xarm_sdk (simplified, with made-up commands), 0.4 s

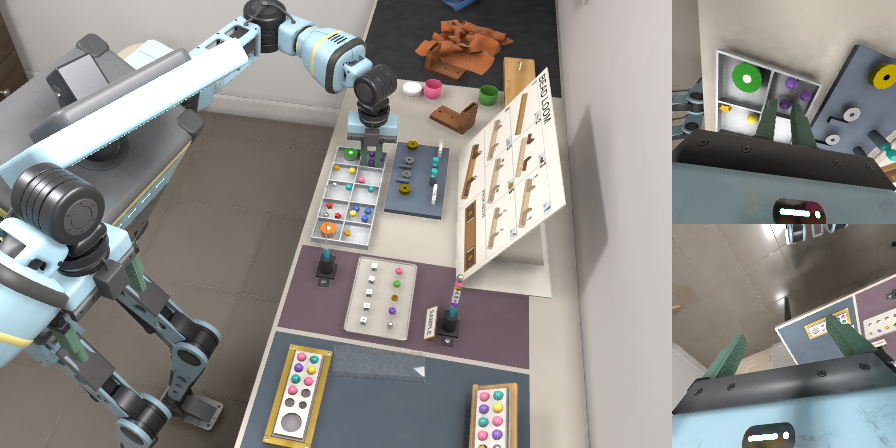R 326 -236 336, 0 0 -100, 0 100 0, 110. L 395 519 25, 0 0 -100, 95 31 0, 20. Base. Camera 790 -550 1031, -28 62 -73, 91 42 0
right.set_servo_cartesian([325.7, -236.2, 336.5, -180.0, 0.0, 180.0])
right.set_gripper_position(850)
left.set_servo_cartesian([395.4, 518.8, 25.0, -180.0, 0.0, 108.3])
left.set_gripper_position(155)
base.move(0.0, 0.0, 0.0)

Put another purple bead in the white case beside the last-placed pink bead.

right.set_servo_cartesian([325.5, -236.1, 336.7, -180.0, 0.0, 180.0])
left.set_servo_cartesian([396.0, 518.9, 22.8, -180.1, 0.0, 108.3])
left.set_gripper_position(77)
